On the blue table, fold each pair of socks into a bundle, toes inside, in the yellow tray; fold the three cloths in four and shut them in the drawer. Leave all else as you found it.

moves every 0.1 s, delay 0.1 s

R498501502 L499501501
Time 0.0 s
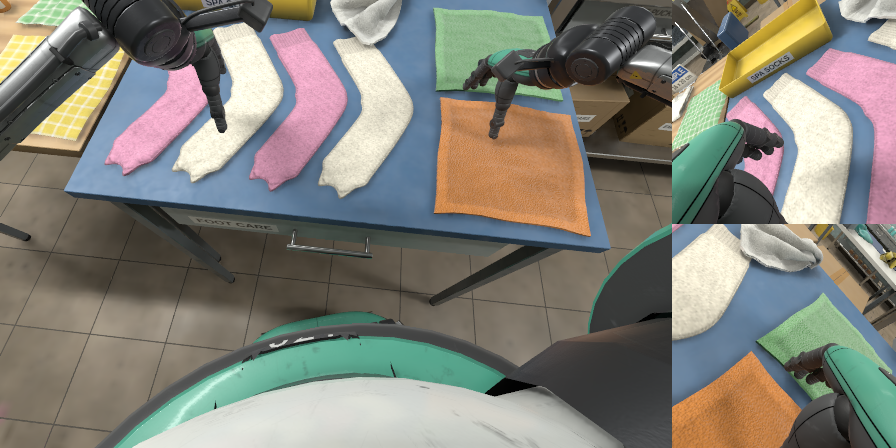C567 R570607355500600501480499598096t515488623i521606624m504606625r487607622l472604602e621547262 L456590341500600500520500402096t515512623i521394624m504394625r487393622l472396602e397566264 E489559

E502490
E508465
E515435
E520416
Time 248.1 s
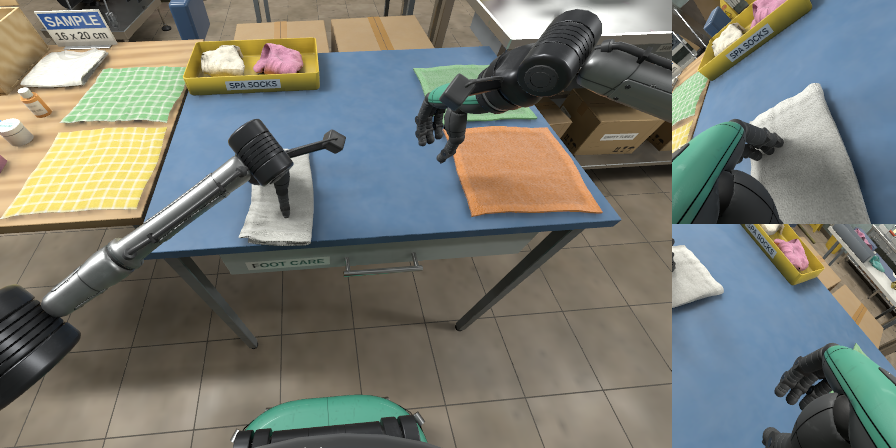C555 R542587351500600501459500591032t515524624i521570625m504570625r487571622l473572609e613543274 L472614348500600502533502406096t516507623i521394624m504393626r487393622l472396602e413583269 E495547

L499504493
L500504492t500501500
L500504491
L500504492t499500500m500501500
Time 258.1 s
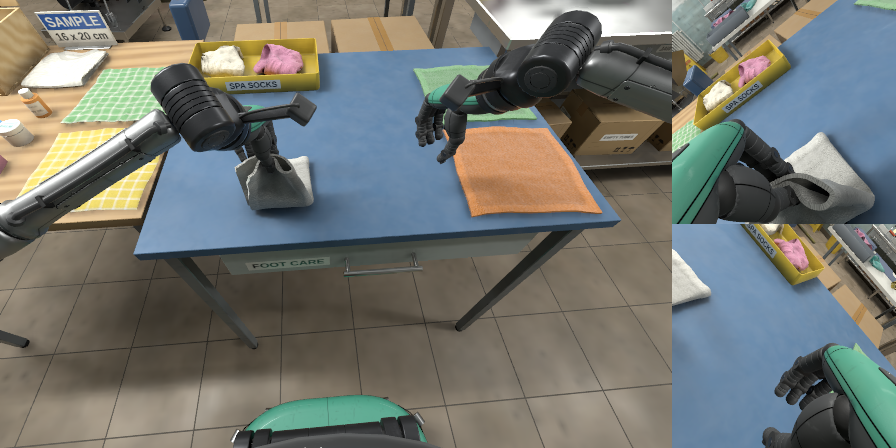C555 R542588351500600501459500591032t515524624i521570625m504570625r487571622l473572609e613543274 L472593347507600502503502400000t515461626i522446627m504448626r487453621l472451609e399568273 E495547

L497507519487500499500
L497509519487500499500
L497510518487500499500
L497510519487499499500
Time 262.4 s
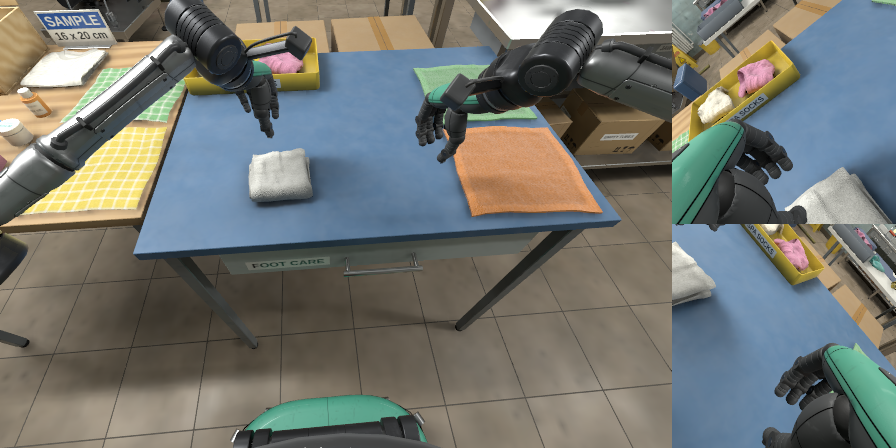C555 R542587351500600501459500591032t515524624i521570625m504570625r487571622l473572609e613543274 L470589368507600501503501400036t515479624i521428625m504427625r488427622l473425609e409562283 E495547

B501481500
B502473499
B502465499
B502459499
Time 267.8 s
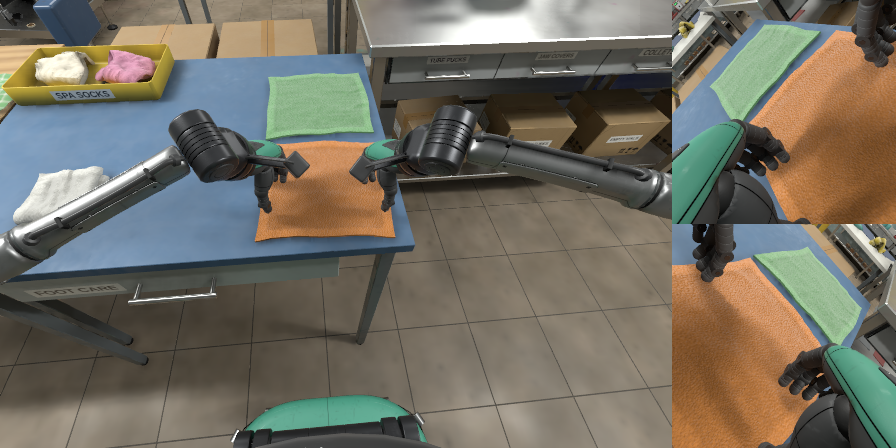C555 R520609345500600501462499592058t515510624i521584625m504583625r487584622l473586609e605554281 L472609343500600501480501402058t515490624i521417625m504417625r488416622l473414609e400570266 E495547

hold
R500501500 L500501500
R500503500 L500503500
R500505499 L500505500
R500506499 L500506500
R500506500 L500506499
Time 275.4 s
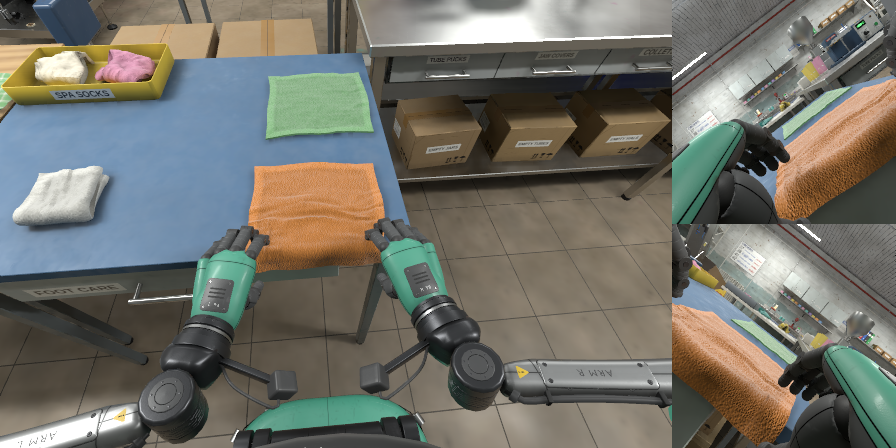C555 R519612310480573565478432570058t515510624i521583626m504583625r487584622l472586609e616567256 L470613306507573568493568427058t515489625i521417625m504417626r488416622l472414610e386574228 E495547

R500514501515502504500 L499513501515499499500
R501513503515502504500 L499513503515499499500
R501511506514502504500 L499511506515499499500
R500507512510501503500 L499507511511500499500
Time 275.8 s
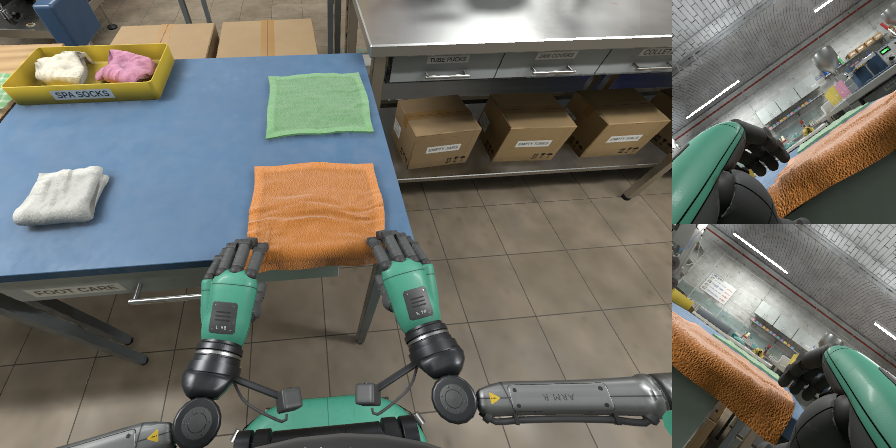C555 R519617312478556580485417554058t515510624i521583626m504583625r487584622l472586609e611574255 L470617307507556582496583444058t515489625i521417625m504417626r488416622l472414610e390580227 E495547

R499503517506500502500 L498503517507500499500
R498500517504500501500 L498500517504500500500
R499500512 L499500512
L499499505
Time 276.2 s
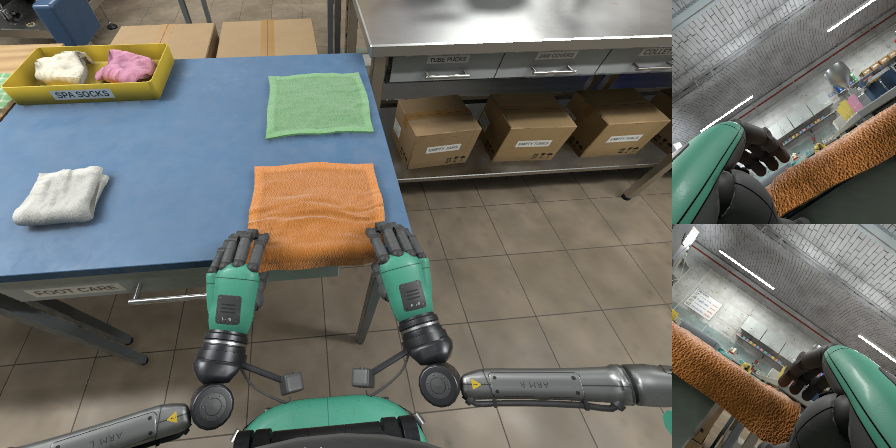C555 R519617319477550584487413548058t515510624i521583626m504583625r487584622l472586609e609576257 L469618314507550586496586450058t515489625i521417625m504417626r488416622l472414610e392581230 E495547

R500499501
hold
hold
R500502498501500500500t500497500i500503500m500503500r500503500l500503500
R500504497t500492500i500508500m500507500r500508500l500507499
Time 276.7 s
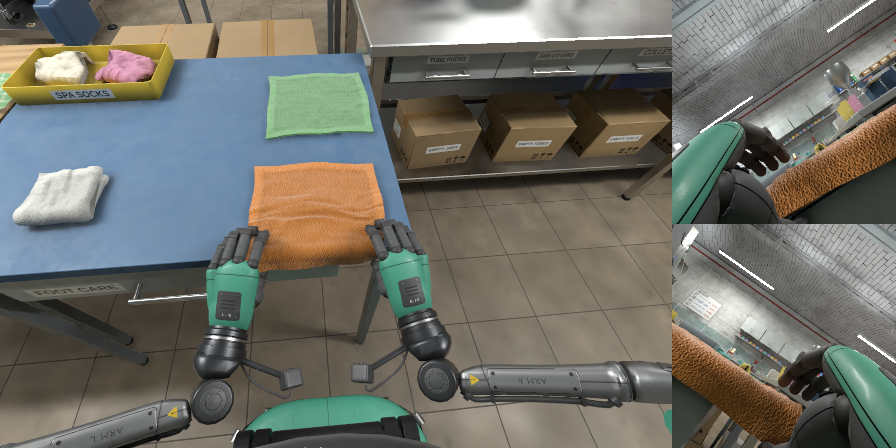C555 R519617319477550584487413548058t515510624i521583626m504583625r487584622l472586609e608576257 L469618314507550586496586450058t515489625i521417625m504417626r488416622l472414610e392581230 E495547

R500505498502500501500t500493500i500507500m500507500 L500500500
R500504500502500501500
R500504503
R500502505501500500500
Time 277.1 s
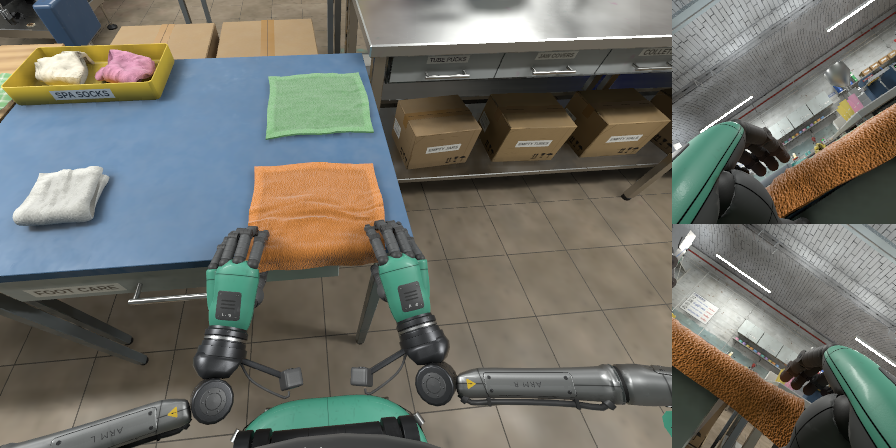C555 R519619318477548585487412546072t515503625i521591626m504591625r487591622l472593608e607577257 L469618314507550586496586450058t515489625i521417625m504417626r488416622l472414610e392581230 E495547

hold
R499500501
hold
hold
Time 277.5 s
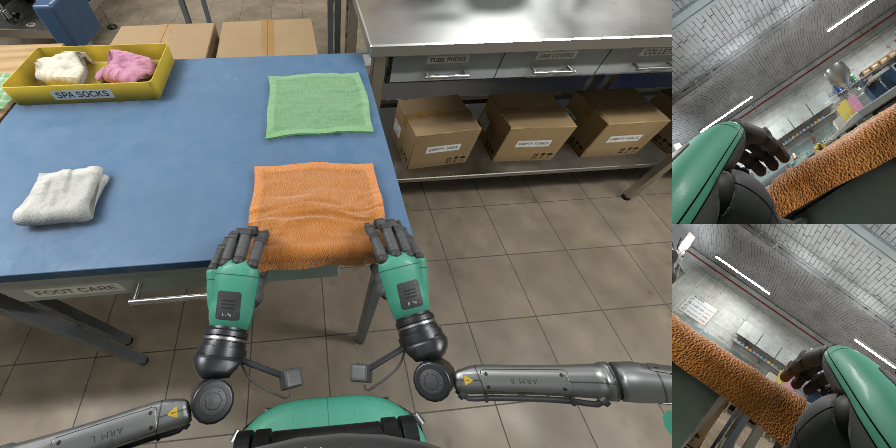C555 R519620319477547585487412545073t515503625i521591626m504591625r487591622l472593608e607578257 L469618314507550586496586450058t515489625i521417625m504417626r488416622l472414610e392581230 E495547

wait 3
Rm500499500 Lt500498500m500501500l500499500
R500499501t500505500i500496500m500495500r500496500l500495501 L500500499t500494500i500505500m500505500r500505500l500504500
R500499502 L500499498l500504500
R501499502i500496500m500495500r500496500l500495501 L500498497t500495500i500505500m500505500r500505500e498498502
R501499501t500504500i500496500m500495500r500496500l500494500 L500498497t500496500i500505500m500506500r500505500l500503499
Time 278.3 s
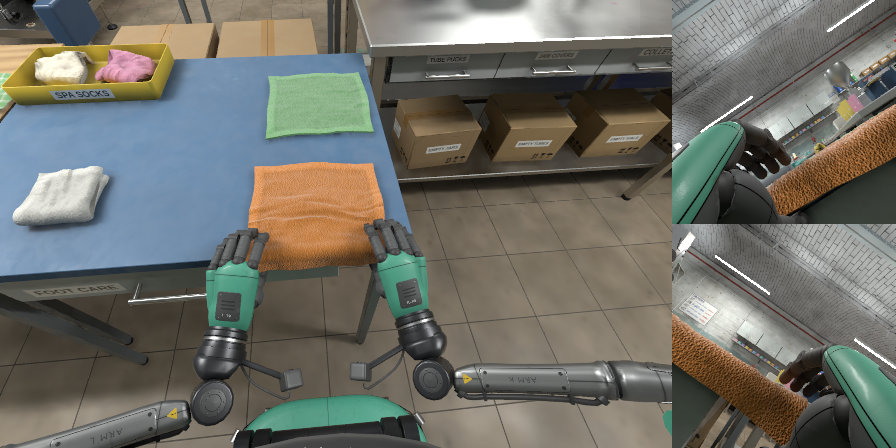C555 R519619320477547585487412545064t515507625i521587626m504586625r487587622l472587609e607577258 L469617313507550586496586450047t515484625i521421625m504422626r488421622l472418610e392581230 E495547

R500498499t500504500i500496500m500495500r500496500 L500498497t500496500i500505500m500506500r500505500
R500497498t500504500i500496500m500495500r500495500l500496500 L500498497t500496500i500505500m500506500r500505500l500504500
R501497496t500504500i500496500m500495500r500495500l500495500 L500498497t500496500i500505500m500506500r500506500l500506500
R501498496t500504500i500495500m500495500r500495500l500495500 L500498497t500496500i500505500m500506500r500506500
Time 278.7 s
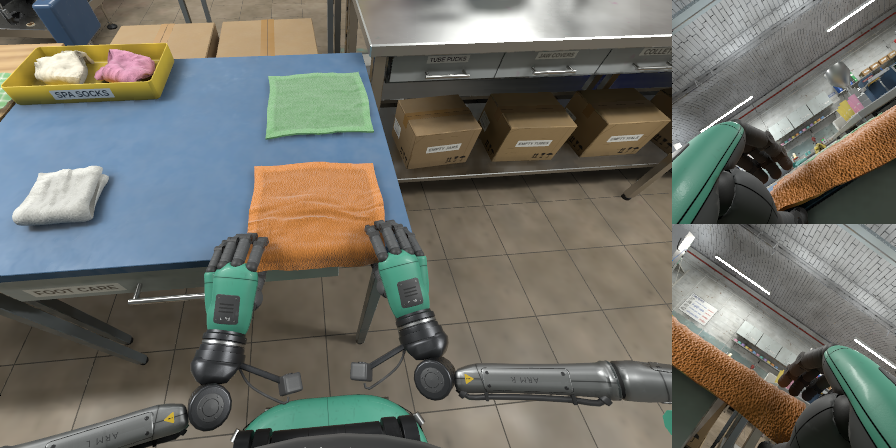C555 R519618319477547585488412545052t515513625i521581626m504578625r487581622l472579609e608577257 L469617312507550586496586450034t515479625i521429625m504431626r488429622l472424609e391580230 E495547

R500498496t500504500i500495500m500495500r500495500l500495500 L500498497t500496500i500505500m500506500r500506500l500505500
R500497495t500504500i500495500m500495500r500495500l500495500 L500498497t500495500i500505500m500506500r500506500l500505500
R501497495t500504500i500494500m500495500r500494500l500495500 L500499497t500495500i500505500m500506500r500506500l500505500
R501497495t500504500i500494500m500495500r500494500l500495500e502497501 L500499497t500495500i500506500m500506500r500506500l500505500
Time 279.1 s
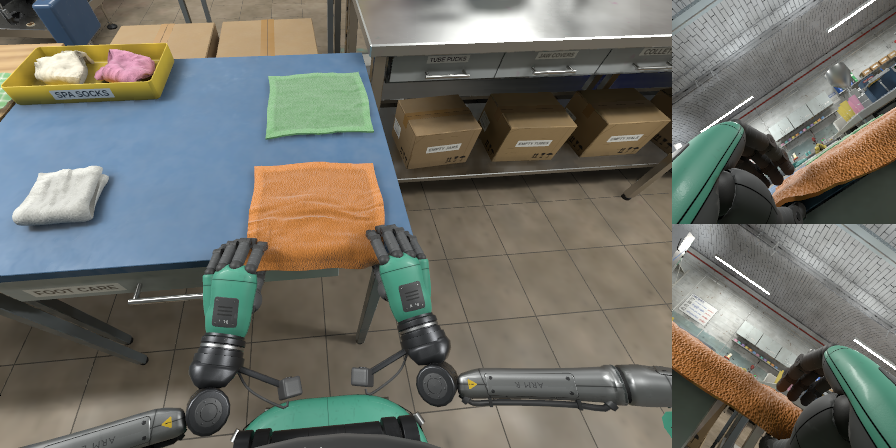C555 R519617317477547585487412545041t515517625i521574626m504572625r487574622l472573609e608577256 L469616311507550586496586450021t516473625i521435626m504438626r488437622l472431609e391580229 E495547

R501497495t500505500i500494500m500495500r500494500l500495500e501497502 L500498497t500495500i500506500m500506500r500506500l500505500
R501497495t500505500i500494500m500495500r500494500l500495500 L500498498t499495500i500506500m500506500r500506500l500505500
R501497496t500505500i500494500m500495500r500494500l500495500 L500499498t499494500i500506500m500506500r500506500l500505500
R500497496t500505500i500494500m500495500r500494500l500495500 L500499498t500494500i500506500m500506500r500506499l500505500
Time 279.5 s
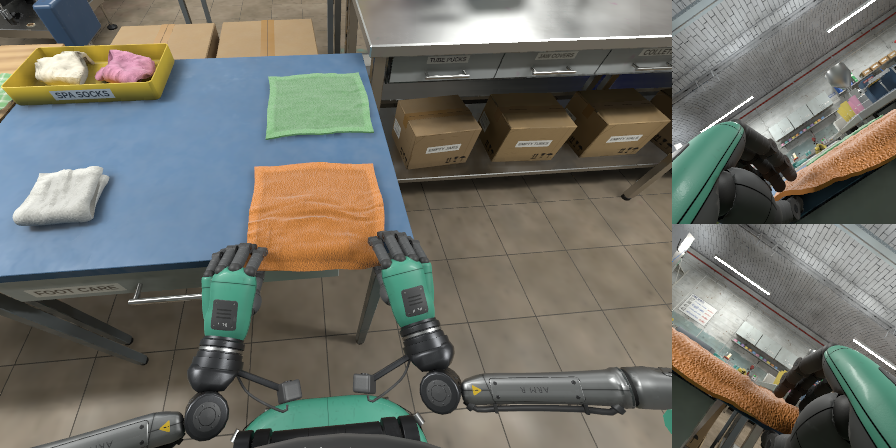C555 R520616315477547585487412545028t515523625i521566626m504566625r487566622l472566609e609576257 L469616310507550586496586450007t515467625i521443626m504446626r488444622l472437609e391580229 E495547

R500497496t500505500i500494500m500495500r500494500l500495500 L500498498t500494500i500506500m500506500r500506499l500505500
R500498496t500505500i500494500m500495500r500494499l500495500 Lt500494499i500506499m500507499r500506500l501505500
R501498497t500506500i500494500m500495500r500494499l500495500 L499499499t500494500i500507499l501505500
R501498498t500506500i500494500m500495500r500494500l501494500 L499499498t500493500i500506499r500504500l500505500
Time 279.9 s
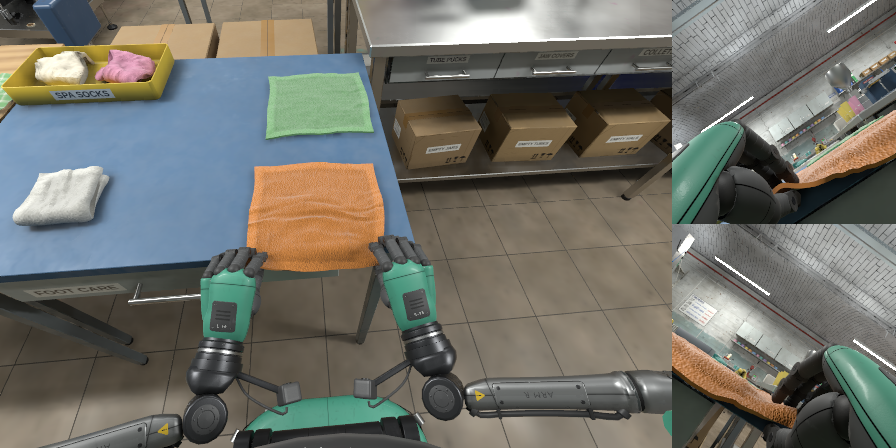C555 R520615314477547585488412545016t515529625i521560626m504560625r487559621l472561609e609575256 L469615309507550586496586450000t515463625i521447626m503450627r488450622l473443609e390579228 E495547

Rt500506500i500493500m500495500l501494500 Lt500496499i500504499l500506500
R500499498t500506500i500493500m500495500r500495500l500494500 Lt501481493i499511496m501507497l500507500
Rt500506500i500493499m500495500r500494500l500495500 Lt503466484i498519492m502511494
R501499499t500506500i500493498m500495500r500494500l500495500 Lt505457476i497523488m502513492
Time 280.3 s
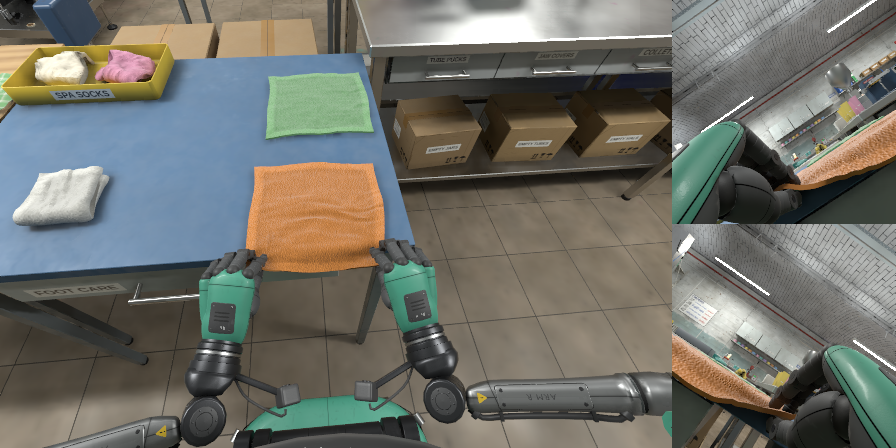C555 R520615313477547585487412545002t515536625i521552626m504553626r487552622l472553609e610575256 L469615309507550586496586450000t516462626i520450626m507451627r488453622l472451609e390579228 E495547

R501499499t500507500m500495500r500494500l500496500
Rt500508499m500494499
Rt501512496i499493497m500497498
R500499500t503527489i498484494m501493496
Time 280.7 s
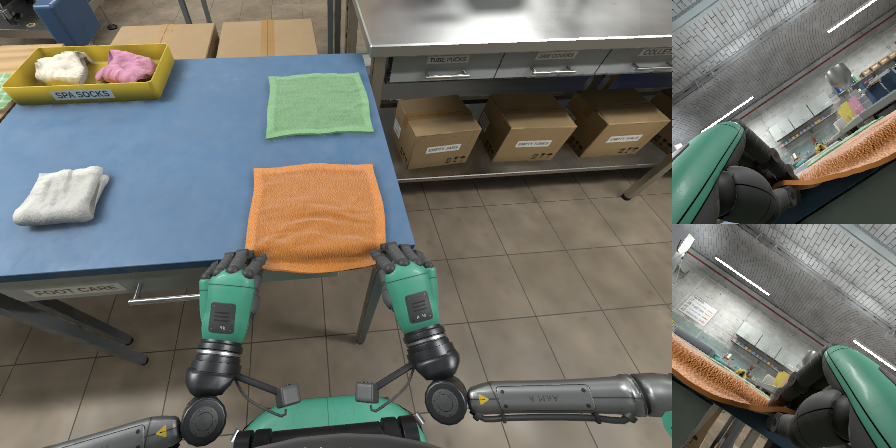C555 R520615313477547585487412545000t515537626i521552626m504550626r487547622l472549609e610575256 L469615309507550586496586450000t516460625i521449626m503452625r488453622l472451609e390579228 E495547

Rt505539479i497477489m501490494
Rt506542477i498475488m501489494
hold
hold
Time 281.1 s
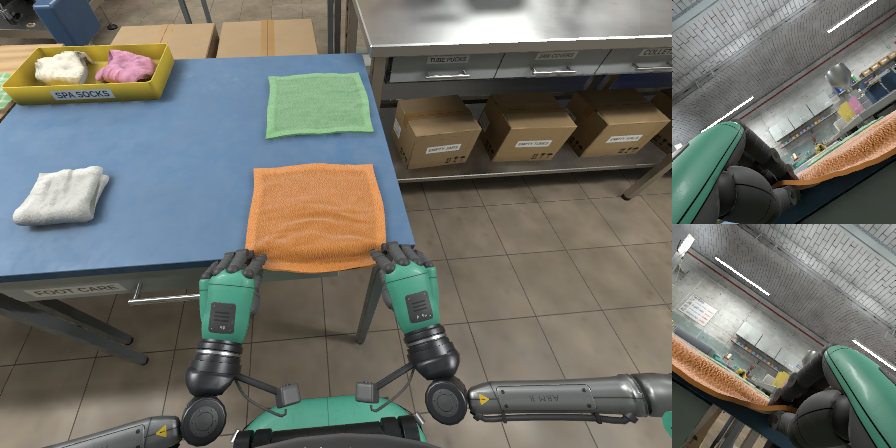C555 R520615313477547585487412545000t515540625i522551626m503550625r487547622l472549609e610575256 L469615309507550586496586450000t516460625i521449626m503453625r488453622l472451609e390579228 E495547

Rm502489494
hold
R500499500 L500499500
R500496501498500500500 L500496501499500500500
R500491503496500499500 L500492503497500500500
